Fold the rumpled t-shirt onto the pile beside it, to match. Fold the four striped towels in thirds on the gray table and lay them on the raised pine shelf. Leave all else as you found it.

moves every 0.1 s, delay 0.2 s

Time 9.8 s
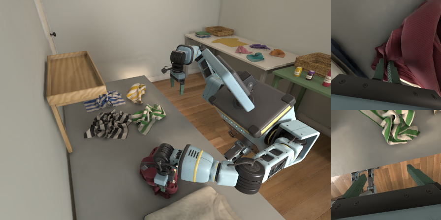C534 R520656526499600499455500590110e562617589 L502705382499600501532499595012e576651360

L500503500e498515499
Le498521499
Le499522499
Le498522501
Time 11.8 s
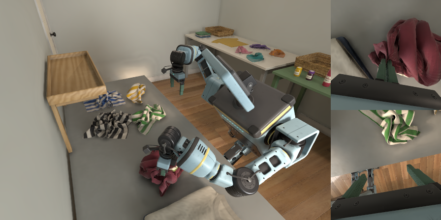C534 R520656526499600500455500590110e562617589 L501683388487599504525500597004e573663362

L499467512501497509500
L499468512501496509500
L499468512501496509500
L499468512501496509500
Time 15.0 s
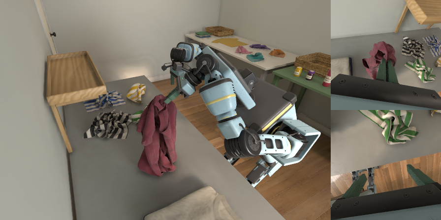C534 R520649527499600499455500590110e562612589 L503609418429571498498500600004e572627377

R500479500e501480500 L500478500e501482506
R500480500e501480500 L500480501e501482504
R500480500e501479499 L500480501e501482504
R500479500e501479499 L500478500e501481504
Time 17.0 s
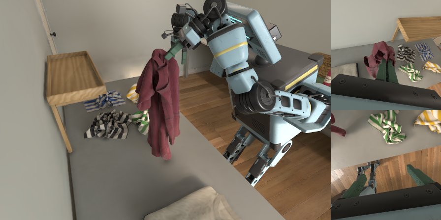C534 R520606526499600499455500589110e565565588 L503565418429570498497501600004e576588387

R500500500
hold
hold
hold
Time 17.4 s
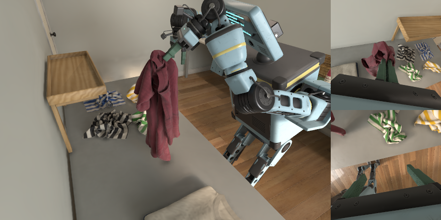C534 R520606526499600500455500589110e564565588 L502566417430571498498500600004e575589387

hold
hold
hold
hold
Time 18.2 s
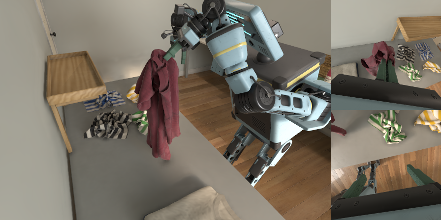C534 R520606526499600499455500589110e564565588 L502566418430571498498500600004e575589388

hold
hold
hold
hold
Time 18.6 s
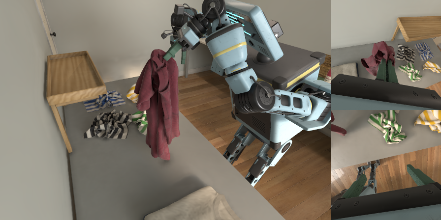C534 R520606526499600499455500589110e564565588 L502566418430571498498500600004e575589388

hold
hold
hold
hold
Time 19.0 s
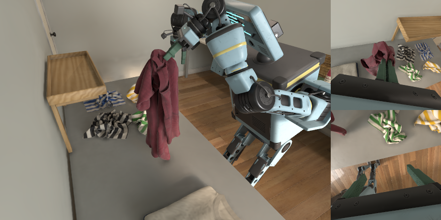C534 R520606526499600499455500589110e564565588 L502566418430571498498500600004e575589388

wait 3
R495499496496496502500
R491498491492491505495
R489498490490489506500
R489498490490490506500
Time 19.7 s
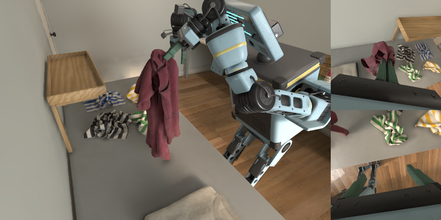C534 R518606524496600494450504586105e563567589 L502566417430571498498500600004e575589388

R489499490490490506500
R489498489490490507496
R489498490490490507500
R490497490490490506500
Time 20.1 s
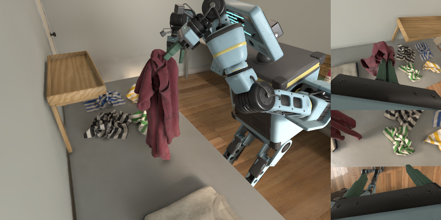C534 R513605520489597478436511576101e561574593 L502566418430571498498500600004e575589388

R489497490490489506500
R489497490490489506495
R490498490490490506500
R490498489490490506500
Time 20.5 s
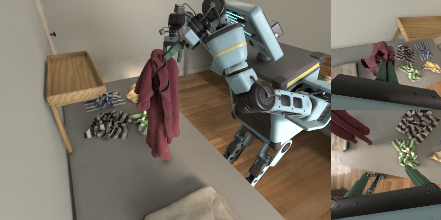C534 R508604516486591462424515563096e558582595 L502566418430571498498500600004e575589388

R490497489490490506500
R491497490490490506496
R491497490490490506500
R491497490490490506497
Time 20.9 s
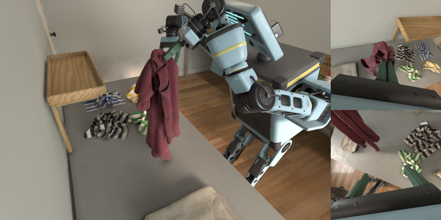C534 R504603511485583447414516549092e555589596 L502566418430571498498500600004e575589388

R491496490490490506500
R491497491490490506500
R491497491490490506500
R491497491490489506496
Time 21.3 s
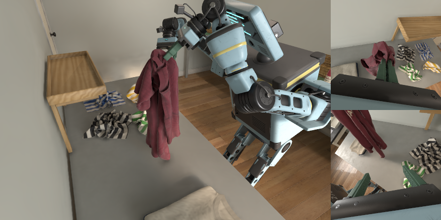C534 R500601507487573433406514533089e553594597 L502566418430571498498500600004e575589388

R491496491490490506500
R491496490490490506497
R491496490490490506500
R492496491490490506500
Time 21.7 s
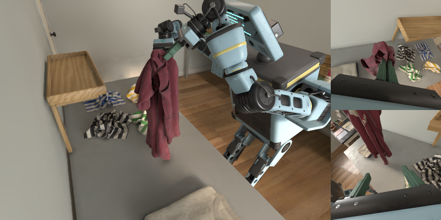C534 R496600503493561421402509516082e551596596 L502566418430571498498500600004e575589388

R492497492490490506500
R492497492490490506500
R495498495494494504500
R499499498498498501497
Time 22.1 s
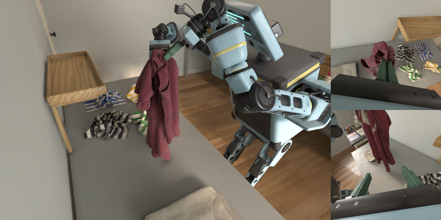C534 R493598499501549413400501499082e549595594 L502566418430571498498500600004e575589388

R501499500499500500497
R500500500500500500497
hold
R500500500
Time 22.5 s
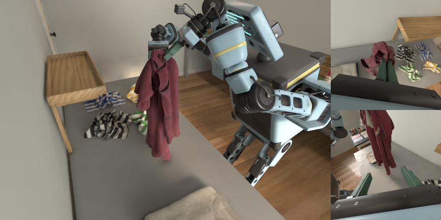C534 R493598498502547412400500498079e548595594 L503566418430571498498500600004e575589388

hold
hold
hold
hold
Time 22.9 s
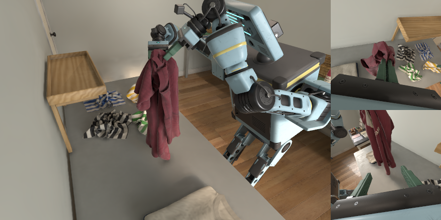C534 R492598498502547412400500498079e548595594 L502566418430571498498500600004e575589388

hold
hold
hold
hold
L501499500501499500500
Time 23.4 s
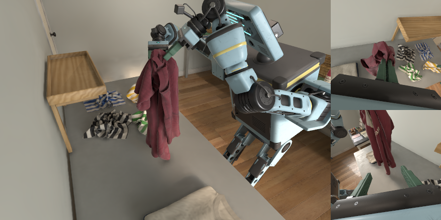C534 R493598498502547412400500498079e548595594 L502566418430571498498500600004e575589388

L502499500504494500500e502497498
L504498499507489500500e505493494
L506497499508487500500e506491493
L506499498508487500500e505492494
L505498498508487500500e505491495
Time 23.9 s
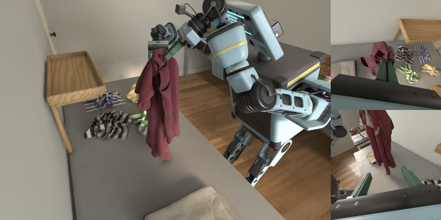C534 R492598498502547412400500498079e548595594 L504565417430571496487493599004e577586386

L506497499509487500500e505490496
L505500499509487499500e505492496
L506497499509487500500e506489496
Re500503500 L506499498509487500500e505489495
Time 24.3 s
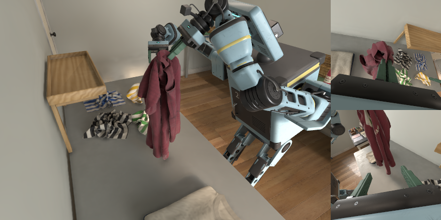C534 R493598498502547412400500498079e548594594 L506565417431572491468481593004e579582384

L506499498508487500500e506489497
L505499498508486499500e507489498
L506495500508487500500e507485500
L506498499509487500500e507490497
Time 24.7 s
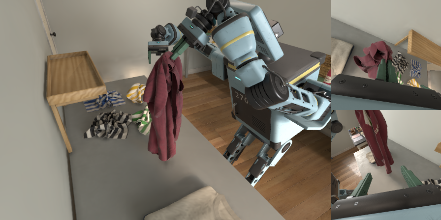C534 R492598498502547412400501498079e548595594 L508565416434574487451470582004e582578383

L506500498509487500500e507489497
L506497499508487500500e508487499
L506499499508487500500e506489500
L506498499509487500500e507490499
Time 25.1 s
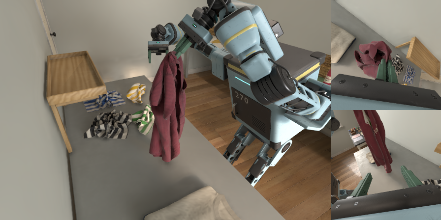C534 R492598498502547412400500498079e548595594 L511564416436575484436460566004e585573382

L506498499509487500500e508487500
L506498499508487500500e508487501
L506498499508487500500e508488501
L506498499509487500500e507489501
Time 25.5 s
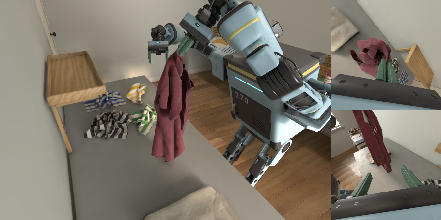C534 R492598498502547412400500498079e548595594 L513563415440578482425453547003e588568382

L506498499509487500500e508488501
L506498499509487499500e509488502
L506499499508486499500e508489503
L506499499508486500500e505493502
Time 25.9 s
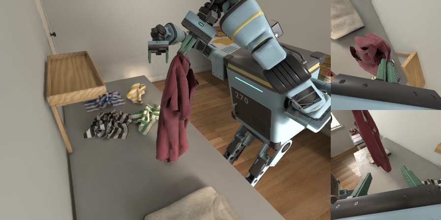C534 R492598498502547412400500498079e548595594 L516562415444580480418449525003e592563382

L506498499508487500500e503496501
L506499499509487500500
L506498500509487500500
L506498500508487500500
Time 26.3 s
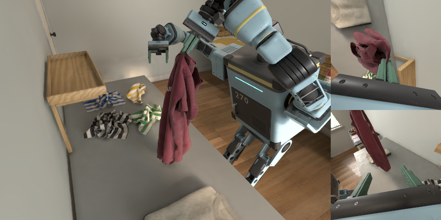C534 R493598498502547412400500498079e548595594 L518562414448583480415447502003e593561383

L506498499508487500500
L506498499508487500500e505495501
L506499499508488500500e508491500
L504499500505492500500
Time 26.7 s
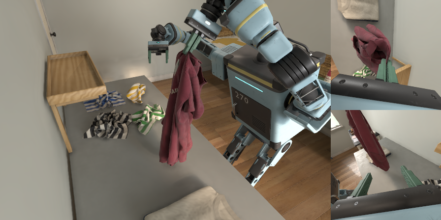C534 R492598498502547412400500498079e548595594 L521561414452585481417448479003e594560384

hold
hold
hold
L500499500
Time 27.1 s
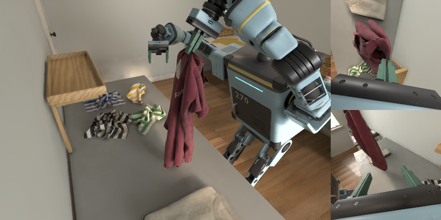C534 R493598498502547412400500498079e548595594 L522561414453587482420450468003e595558384

hold
hold
hold
hold
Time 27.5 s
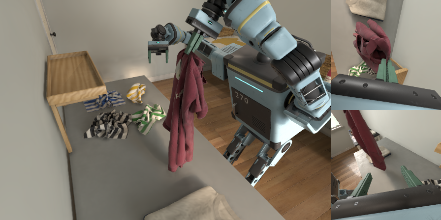C534 R493598498502547412400500498079e548595594 L522561414453587482419450468003e595558384

hold
hold
hold
hold
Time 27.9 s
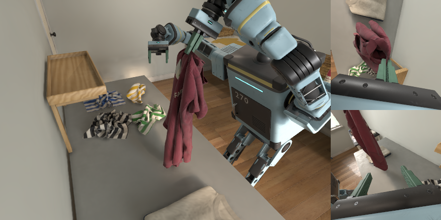C534 R492598498502547412400500498079e548595594 L522561414453587482419450468003e595558384

hold
hold
hold
hold
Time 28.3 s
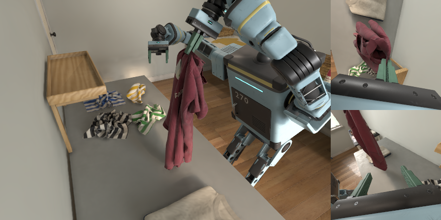C534 R492598498502547412400500498079e548595594 L522561414453587482419450468003e595558384

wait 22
R515502492499502500500
R530504484497505501500
R535504480496506501500
R534504480496506501500
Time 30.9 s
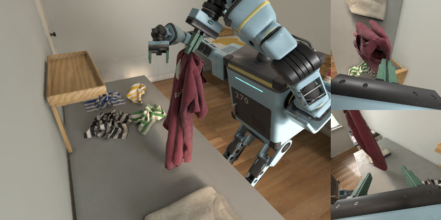C534 R497599496500546411400500500079e550601596 L522561414453587482419450468003e595558384

R532505479497505500500
R530505479497505500500
R528504478497506500500
R527504477497506501500
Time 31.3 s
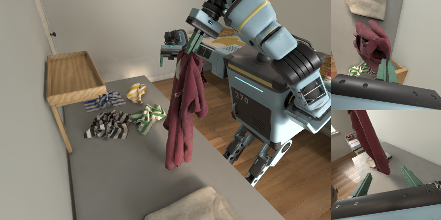C534 R511601487492542409400500509079e551611598 L522561414453587482419450468003e595558384

R524505476497505501500
R521505475497505500500
R517504476497505500500
R511503483498503500500
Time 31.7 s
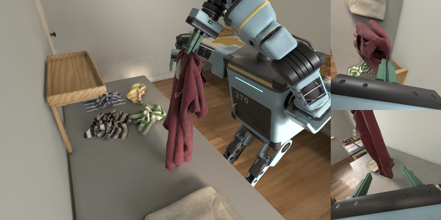C534 R522603477484538409402499517079e551606598 L522561414453587481419450468003e595558384

R505501493499501499500
hold
hold
hold
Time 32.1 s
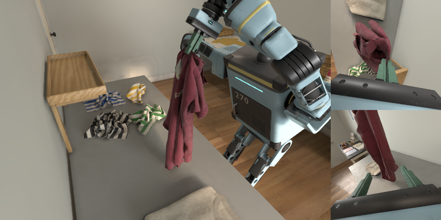C534 R526604471480536409402500521079e551599597 L522561414453587482420450468003e595558384

hold
hold
hold
hold
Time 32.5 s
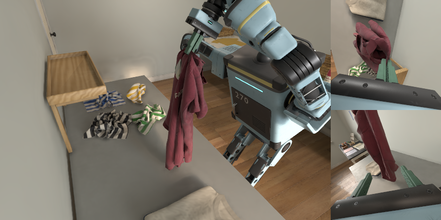C534 R526604472480535409402500521079e551599597 L522561414453587482419450468003e595558384

hold
hold
hold
hold
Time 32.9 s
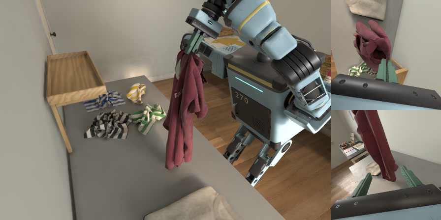C534 R526604472480535409402500521079e551599597 L522561414453587482419450468003e595558384

hold
hold
R499500499500500500496
R495500491500502500500 L497500498
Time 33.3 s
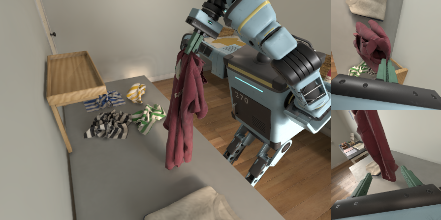C534 R526604472480535409402500521079e551599597 L522561414453587482419450468003e595558384

R491499482499504500500 L493500496
R490499477499504501500 L491500495
R491499476500504500500 L492500495
R493499477500504500500 L492500496
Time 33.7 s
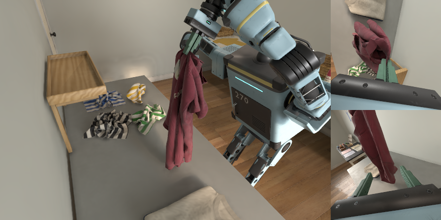C534 R523604465476535409403500526075e549584591 L520561413454587482419450468003e594559385

R494500478500504500500 L492500497
R495500479499505500500 L492500497
R497499478499505500500 L492500496
R499499478498504501500 L493500496
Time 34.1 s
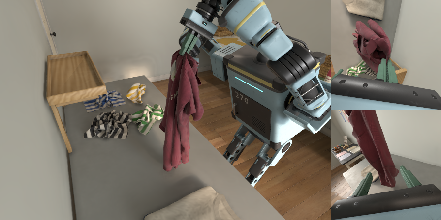C534 R520604455470535411405500531075e542576581 L517561411454587481419450468003e593559386

R500500478498504501497 L494499497
R501502478498505501497 L494499498
R501503478498504501500 L493499497
R502505477498504501500 L493500496
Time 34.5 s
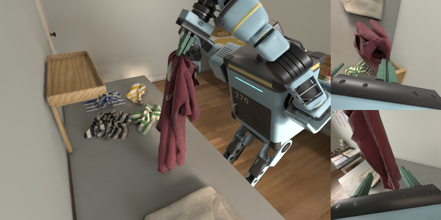C534 R520604445464532412407499538072e534574570 L514561410454587482419450468003e592559388

R503506477498504501500 L494500497
R505506476498504501500 L495500497
R505507477498504500497 L495499497
R507508477498504500500 L494499498
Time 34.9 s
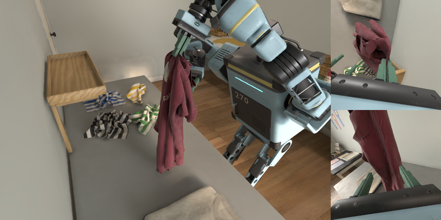C534 R522607435459529414410499543072e527573556 L511561408454587481419450468003e591560390

R508508478499504501500 L494499498
R505505486499503501500
hold
R500500501
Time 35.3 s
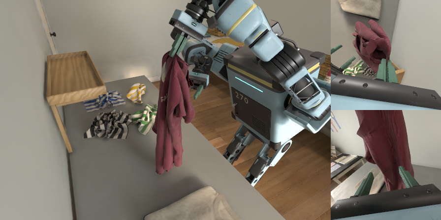C534 R524610426454527416412500548069e523572542 L509561407454587482419450468003e590560392

hold
L500500500
hold
L500500499
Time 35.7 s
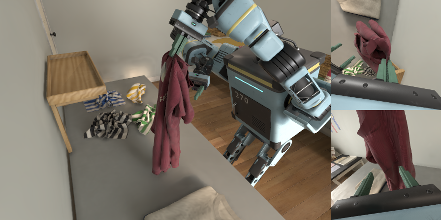C534 R524610427454527416412500548069e523572542 L509561407453587481419450468003e590560392

hold
L500500500
hold
hold
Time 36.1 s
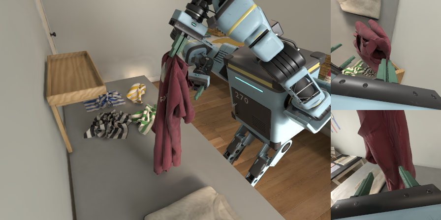C534 R524610427454527416412500548069e523572542 L509561407453587482419450468003e590560392

hold
hold
hold
hold
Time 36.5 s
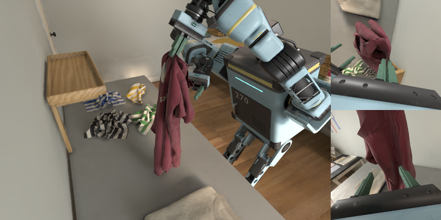C534 R524610427454527416412500548069e523572542 L509561407453587482419450468003e590560391

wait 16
R494504489
R487508478e490511481
R485510475e489515478
R487508478500500500497e488519484
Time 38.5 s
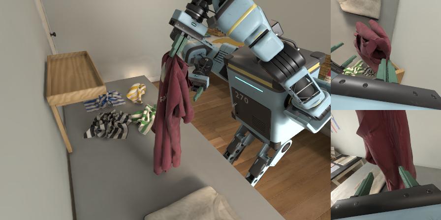C534 R522611422454527416412500548069e521574538 L509561407453586481420450468003e590560392

R490506483e486528489
R492505487500500500497e485535491
R494503491e489529495
R496501494e493522497
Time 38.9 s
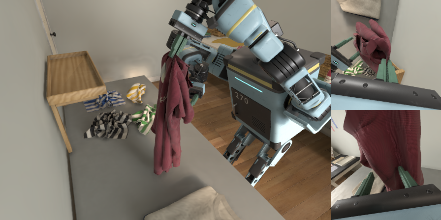C534 R517614414454528416412500548065e516585532 L509562407454587482419450468003e590560392

Re496513499
hold
hold
R500499500500500500460
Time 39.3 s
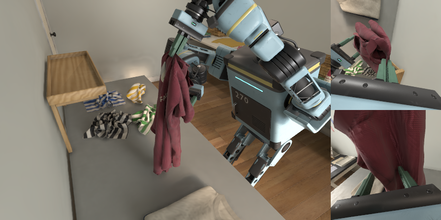C534 R516615412454528416412500548065e514591531 L509562407454587482419450468003e590560391

R500500500500500500460
R500500500500500500460
R500500500500500500460
R500500500500500500490
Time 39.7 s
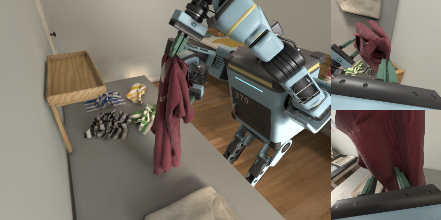C534 R516615412454528416412500548032e514591531 L509561407453587481419450468003e590560391

R500500500500500500491
R500500500500500500495
hold
hold
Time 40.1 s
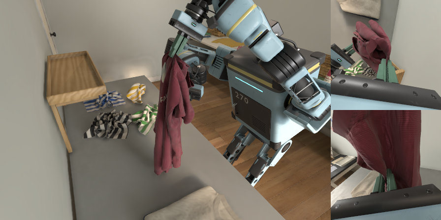C534 R516615412454528416412500548003e514591531 L509561407453587481419450468003e590560391

hold
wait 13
R499499502500499500500
R494493512501496500500
R489486523502492499500
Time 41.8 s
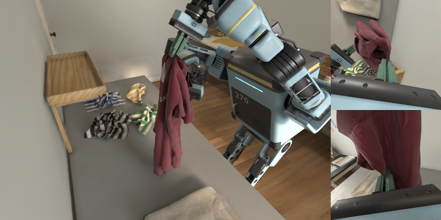C534 R516615412454528415412500548003e514591531 L509561407453587481419450468003e590560391

R487482528502491499500
R487481528502491499500
R488481525502490499500
R489481523502490499500e519481531
